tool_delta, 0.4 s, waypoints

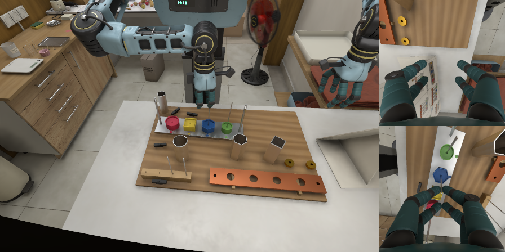R 31 447 480, 1 100 -3, 11 -3 -99, 1, tips 19 -9 132, 19 8 132, -19 8 130, -19 -8 130. L 433 413 458, 0 100 0, 6 0 100, 55, tips 18 36 130, 19 -36 131, -19 -36 131, -19 36 131. Base. Camera 608, -3 76 65, 100 4 0

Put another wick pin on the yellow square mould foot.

R500500500500500500515t500494500i500508500m500508501r500494500 L500500500500500500501t500500500i500500500m500499500r500500500 B500500500
